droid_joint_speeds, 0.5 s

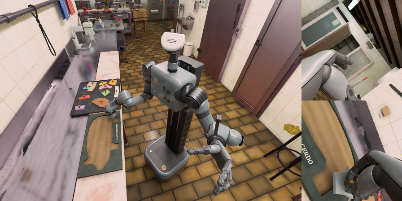R joints -8 12 -27 133 -33 -96 18, 429 -249 67, -2 -40 -91, 98 -17 5, 7, tips 16 35 124, 25 59 125, 6 58 124, -13 42 57. L joints -17 24 66 137 -129 43 -93, 396 504 437, 97 -18 17, -16 -98 -12, 96, tips 17 13 122, 29 -106 123, 6 -107 125, -18 -107 121. Torso joints 710. Base. Camera 638 558 874, -45 -60 -66, -80 60 -1

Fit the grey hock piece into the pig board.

[-0.13, 0.21, 0.08, 0.21, 0.51, 0.34, -0.45, 1.00, 0.003, 0.006, -0.002, 0.000, -0.003, -0.002, 0.000, -0.002, -0.001, 0.000, 0.003, -0.002, 0.00, 0.00, 0.00, 0.00, 0.00, 0.00, 0.00, 0.00, 0.000, 0.000, 0.000, 0.000, 0.000, 0.000, 0.000, 0.000, 0.000, 0.000, 0.000, 0.000, 0.000, 0.000, 0.000, 0.000]
